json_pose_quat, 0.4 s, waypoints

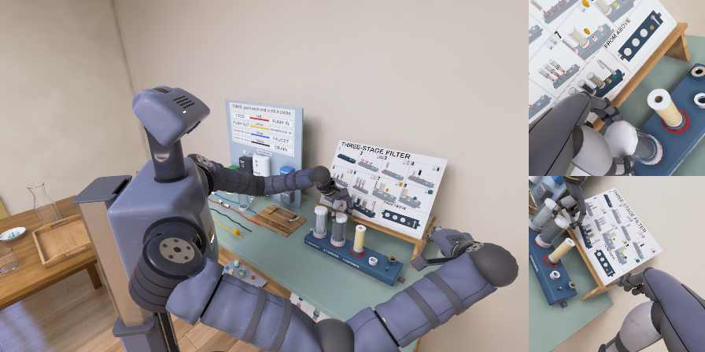R 698 -140 260, 29 31 -91, 22 90 37, 96, tips 15 -12 123, 21 106 124, 4 106 125, -13 107 122, -28 104 102. L 592 224 165, 0 0 -100, -92 -39 0, 47, tips 14 -15 124, 24 -77 125, 6 -77 125, -10 -40 65, -21 -39 59. Base. Camera 213 -602 742, 9 91 -41, 99 -12 -3
{"right": {"position": [0.698, -0.140, 0.260], "rotation": [0.124, 0.139, 0.967, 0.176], "gripper": 0.096, "thumb": [0.015, -0.012, 0.123], "index": [0.021, 0.106, 0.124], "middle": [0.004, 0.106, 0.125], "ring": [-0.013, 0.107, 0.122], "little": [-0.028, 0.104, 0.102]}, "left": {"position": [0.592, 0.224, 0.165], "rotation": [0.001, 0.835, -0.551, 0.000], "gripper": 0.047, "thumb": [0.014, -0.015, 0.124], "index": [0.024, -0.077, 0.125], "middle": [0.006, -0.077, 0.125], "ring": [-0.010, -0.040, 0.065], "little": [-0.021, -0.039, 0.059]}, "base": [0.000, 0.000, 0.000]}

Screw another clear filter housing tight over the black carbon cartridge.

{"right": {"position": [0.698, -0.141, 0.260]}, "left": {"position": [0.593, 0.225, 0.165], "rotation": [-0.001, 0.589, -0.808, -0.004], "gripper": 0.030, "thumb": [0.018, -0.050, 0.115], "index": [0.022, -0.059, 0.122], "middle": [0.006, -0.059, 0.120], "ring": [-0.010, -0.040, 0.061], "little": [-0.020, -0.040, 0.054]}}
